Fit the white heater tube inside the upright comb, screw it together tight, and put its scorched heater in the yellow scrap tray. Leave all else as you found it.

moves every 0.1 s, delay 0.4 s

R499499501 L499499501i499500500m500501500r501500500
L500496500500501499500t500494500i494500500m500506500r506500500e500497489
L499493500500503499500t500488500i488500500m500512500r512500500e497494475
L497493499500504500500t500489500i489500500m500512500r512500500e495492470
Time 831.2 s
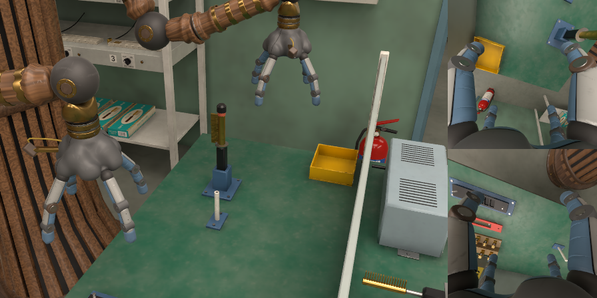C531 R437647435500600500570500571196t500390679i609500679m500609679r391500679e333584453 L544632554500600500429500429195t500610679i610500679m500390679r390500679e449596579

L496493499500504501500t500491500i489500500m500511500r511500500e496492474
L496490498501506500500t500494500i489500500m500511500r511500500e497491474
L495485498501511500500t500495500i489500500m500511500r511500500e495487466
L493482497501515500500t500494500i489500500m500511500r511500500e493483459
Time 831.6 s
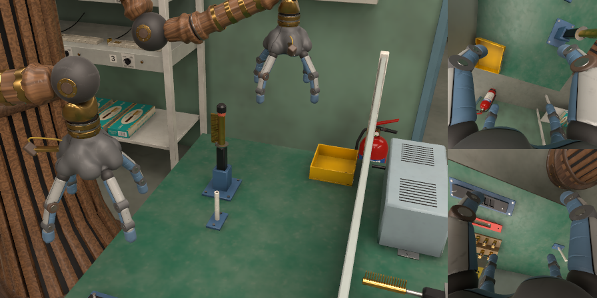C531 R437647435500600500570500571196t500390679i609500679m500609679r391500679e334584453 L544630554500600500427500431182t500601679i600500679m500400679r400500679e448595575

L489481495501520500500t500493500i489500500m500511500r511500500e492482460
L486481493501528500500t500492500i489500500m500511500r511500500e490482464
L484485492501535500500t500492500i489500500m500511500r511500500e489485470
L482492491501537500500t500491500i488500500m500512500r512500500e487492479
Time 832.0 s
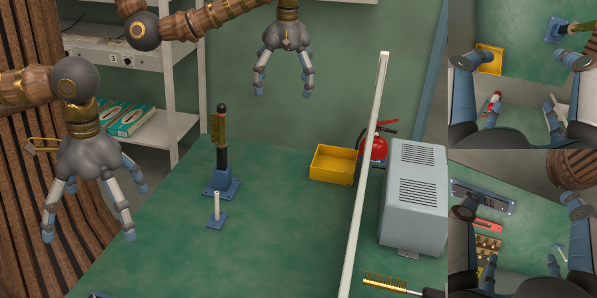C531 R437647435500600500570500571196t500390679i609500679m500609679r391500679e334584453 L543625553500600499419500441160t500592679i587500679m500413679r413500679e445591563

L481497490501537500500t500491500i488500500m500512500r512500500e485497486
L480499489501537501500t500491500i488500500m500512500r512500500e483497488
L478499489501536501500t500491500i488500500m500512500r512500500e482497489
L477499488500536500500t500490500i488500500m500512500r512500500e480498489
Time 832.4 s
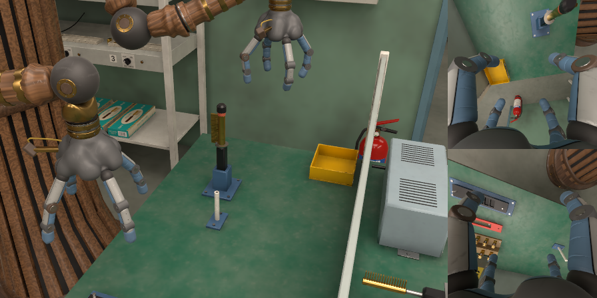C531 R437647435500600500570500571196t500390679i609500679m500609679r391500679e334584453 L538619550501600499403500475140t500584679i576500679m500424679r424500679e440585548

L476499488500536500500t500488500i487500500m500512500r512500500e480499490
L476499487501537501500t500488500i487500500m500513500r513500500e480498491
L476499487501537501500t500488500i487500500m500513500r513500500e480498491
L476500488500536501500t500487500i487500500m500513500r513500500e480498492
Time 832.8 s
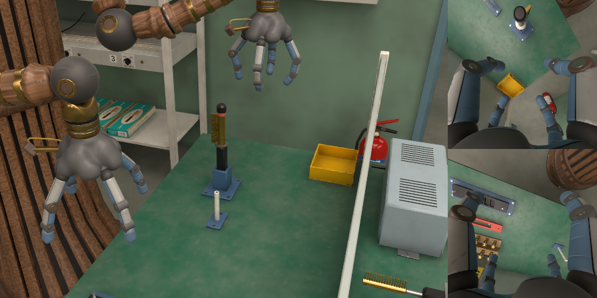C531 R437647435500600500570500571196t500390679i609500679m500609679r391500679e334584453 L529619545500600500405500531114t500572679i562500679m500439679r439500679e431585543

L477500488500536501500t500487500i487500500m500513500r513500500e480498493
L478499488500537500500t500487500i488500500m500512500r512500500e481498494
L479499489500537500500t500487499i494500499m500506499r506500499e481497493
L480499490500536500500t500487499i496500499m500505499r505500499e482493489
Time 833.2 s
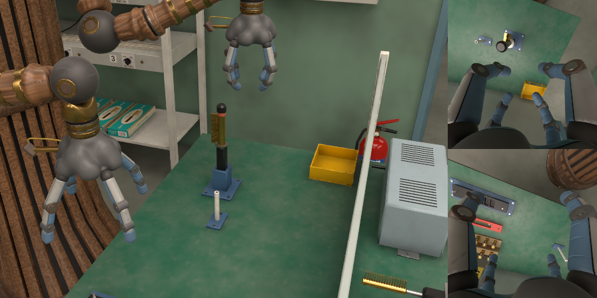C531 R436648435500600500570500571196t500390679i609500679m500609679r391500679e334584453 L517619539501600500441500581081t500556679i545500679m500455679r455500679e421585540

L481500491501536501500t500497499i494500498m500506498r506500498e482489486
L483500492501537501500t500491495i482500492m500518492r518500492e483487485
L486500493500537500500t500497500i499500500m500500501r500500501e485487485
L488501494500536500500t500499501m500495502r495500502e486486484
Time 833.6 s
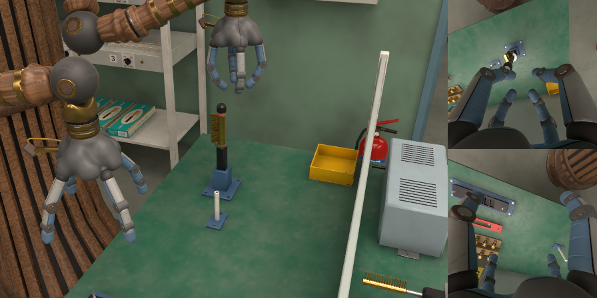C531 R436647435500600500570500571196t500390679i609500679m500609679r391500679e334584453 L508619533501600499493501600052t500539679i533500679m500467679r467500679e411585538

L490501496501536500500t500501503i509500504e489485484
L494501498500537500500t500498499i497500499m500503498r503500498e492486486
L497502500500537500500t500489494i482500491m500518491r518500491e499497498
L499502501500537500500t500499500i499500500m500501500r501500500
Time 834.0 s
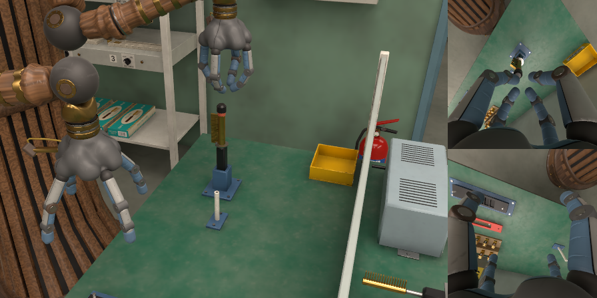C531 R436648435500600500570500571196t500390679i609500679m500609679r391500679e334584453 L501619529500600499547500588036t500531677i524500676m500476676r476500676e403581533

L500502502500534500500t500496499i496500498m500505498r505500498e507517517
L500502503500528500500t500505504i512500505m500488505r488500505
L500501502500521500500
L500500501500514500500e508511514
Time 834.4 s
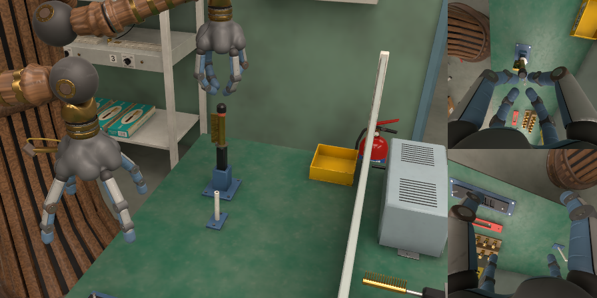C531 R436647435500600500570500571196t500390679i609500679m500609679r391500679e334584453 L499620528500600500586500550026t500526675i519500674m500480674r480500674e398577529

L500500501500508500500i504500502
Lm500499501r499500501e505505506
L499500501499501500500
hold
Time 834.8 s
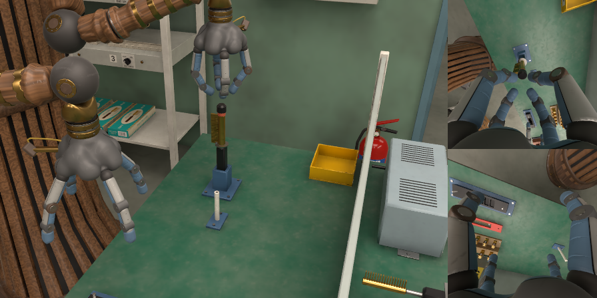C531 R436647435500600500570500571196t500390679i609500679m500609679r391500679e334584453 L499620528500600500599500513039t500530678i528500678m500471678r471500678e400584536

hold
hold
hold
L500499503
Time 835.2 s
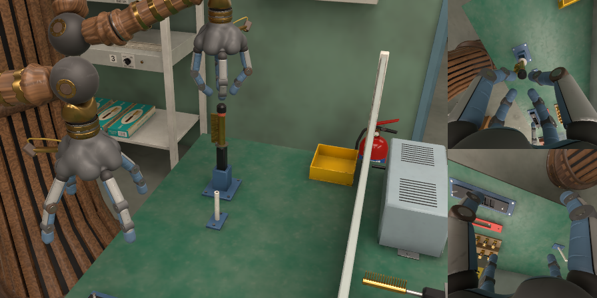C531 R436647435500600500570500571196t500390679i609500679m500609679r391500679e334584453 L499621528500600500600500508042t500531679i531500679m500469679r469500679e402587540

hold
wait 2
L500507502
L500516502
L499522502
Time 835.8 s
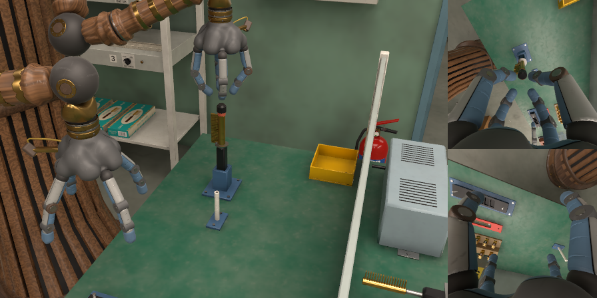C531 R436647435500600500570500571196t500390679i609500679m500609679r391500679e334584452 L499621528500600500600500508042t500531679i531500679m500469679r469500679e402587540

L499523502e497504506
L500519502e498502503
L500513502
L500506501
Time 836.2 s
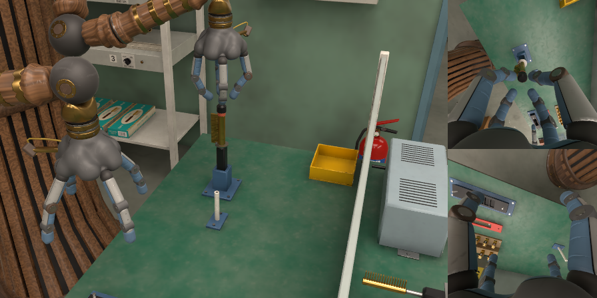C531 R436647435500600500570500571196t500390679i609500679m500609679r391500679e334584452 L499625529500600500600500508042t500531679i531500679m500469679r469500679e401588542

hold
hold
hold
L499500502500499500500t500495500i494500500m500505500r505500500
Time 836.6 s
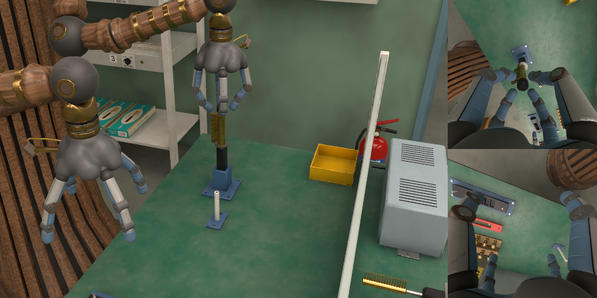C531 R436647435500600500570500571196t500390679i609500679m500609679r391500679e334584452 L499633529500600500600500508042t500531679i531500679m500469679r469500679e400590545

L499500502500498500500
L500499501500496500500t500495500i494500500m500506500r506500500
L500499501500495500500t500495500i494500500m500506500r506500500
L500500501500494500500t500495500i494500500m500506500r506500500
L499500501500490500500t500495500i494500500m500506500r506500500
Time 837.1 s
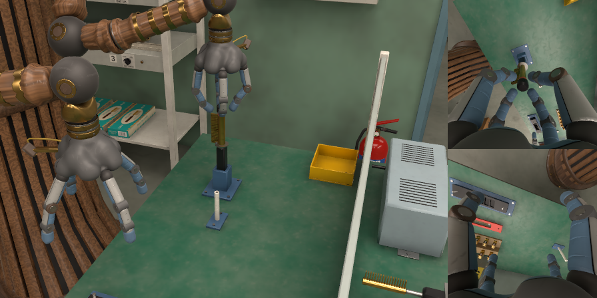C531 R436647435500600500570500571196t500390679i609500679m500609679r391500679e334584452 L499633529500600500600500509037t500528679i529500679m500471679r471500679e399590545

L499499501500477500500t500495500i493500500m500506500r506500500e497486482
L500499502500464500500t500499500i498500499m500502499r502500499
L500500501500454500500t500493496i488499493m499512493r512501493e495474469
L499500501500449500500t500486491i478499486m499522486r522501486
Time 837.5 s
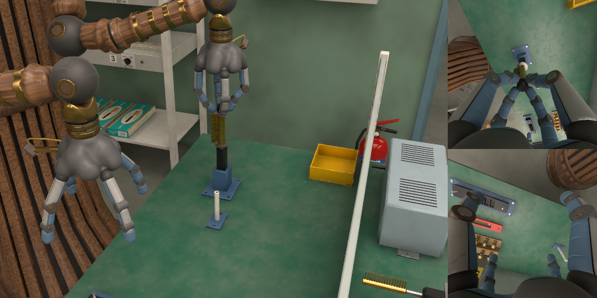C531 R436647435500600500570500571196t500390679i609500679m500609679r391500679e334584452 L499633529500600500598500518024t500522679i522500680m500478679r478500679e399589544

L499499501500447500500t500481488i471499481m499528482r528501482e496468467
L500498502500446500500i473500483
L500498501501446500500t500483490e501466470
L500498501501446500500m501526483r527500483
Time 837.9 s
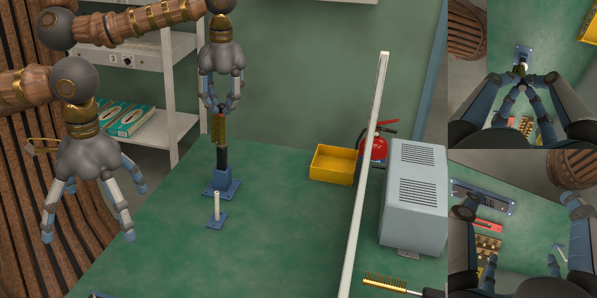C531 R436647435500600500570500571196t500390679i609500679m500609679r391500679e334584453 L499633529500600500573500569020t500520679i519500679m500480679r480500679e397582534

L500498501500446500500e504466474
L500498502500446500500
L500498501501447500500e507468479
L500498502501448500500
